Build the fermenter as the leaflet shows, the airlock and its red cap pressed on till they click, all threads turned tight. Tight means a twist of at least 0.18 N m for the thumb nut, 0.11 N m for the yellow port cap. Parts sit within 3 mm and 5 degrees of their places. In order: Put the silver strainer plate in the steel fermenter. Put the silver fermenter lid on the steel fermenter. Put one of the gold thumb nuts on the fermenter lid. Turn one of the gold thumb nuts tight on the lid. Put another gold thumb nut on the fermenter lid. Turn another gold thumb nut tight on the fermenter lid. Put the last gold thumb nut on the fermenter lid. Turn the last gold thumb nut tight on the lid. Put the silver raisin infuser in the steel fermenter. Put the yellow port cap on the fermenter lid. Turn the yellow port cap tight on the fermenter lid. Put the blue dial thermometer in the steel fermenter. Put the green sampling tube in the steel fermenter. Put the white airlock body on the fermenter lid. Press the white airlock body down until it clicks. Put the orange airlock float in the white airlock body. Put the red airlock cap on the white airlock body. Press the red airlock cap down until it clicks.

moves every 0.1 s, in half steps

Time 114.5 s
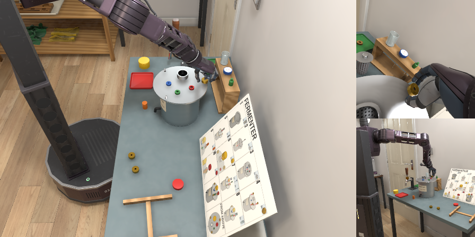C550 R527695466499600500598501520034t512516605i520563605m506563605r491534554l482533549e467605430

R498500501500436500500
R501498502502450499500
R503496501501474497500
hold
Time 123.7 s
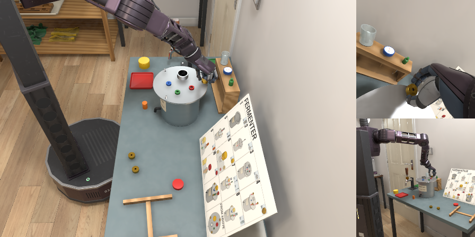C550 R527694466500600500597500475027t512519604i520559605m506559605r492534555l482532550e470605435

R498500501502504499500t500503500i500496500m500495500
R498498501500504500500i500496500m500495500
R498498501500504500500t500498500i500496500m500495500
R499498503500506500500i500496500m500495500
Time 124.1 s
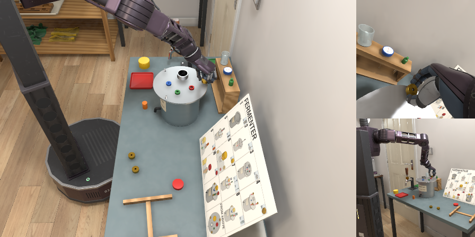C550 R527694466500600500596500473023t512519604i520555605m506555606r492534555l482532550e470605435

R499498503500510500500i500496500m500500499
R498498501500518500500i499496500
R496498502500526500500t501505500i499499500m499496499
R496498502498530501500t501513498i499495498m499492498r500500498l500501498
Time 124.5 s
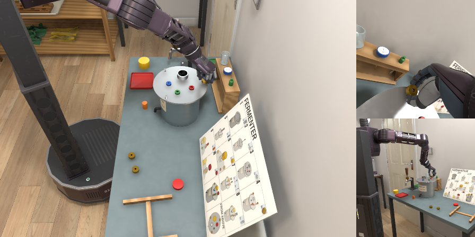C550 R527694466500600501593500462023t512518604i520553606m506554605r492534555l482532550e471605437

R496500502498528501500t501512498l500500498
Rt502513497i499494498m500492497r500500497
Rt503515497i499493498m500491497l501500498
R497498499500502500500t504517496i498492498m500490496r500500498
Rt504519494i498491497m499489495r500500498l501500498
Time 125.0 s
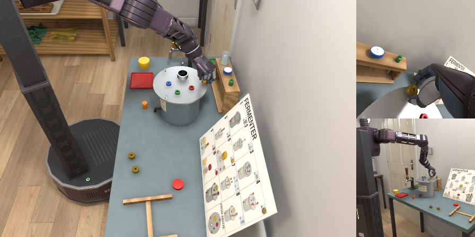C550 R527694466499600500587501451019t511521604i520552605m505553605r492534552l483533547e472606439

Rt504521493i498490496m499488494r500500498l500500498
R498500501499506498500t505523492i498489496m499487494r500500498
R498498501499516498500r500500498l500500498
R498498501500524500500r500500498
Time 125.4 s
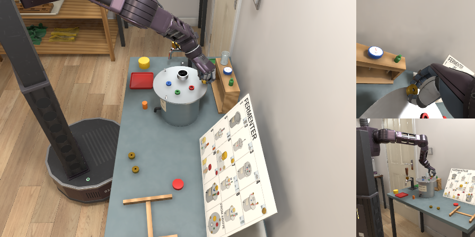C550 R527694466500600500585500447018t510521604i520552605m505552605r492533550l483533545e472606440

R498498501500528500500
R497498499500528500500
R497498499500528500500
R497498499500526500500t510523492i498491496r499501499l500501499
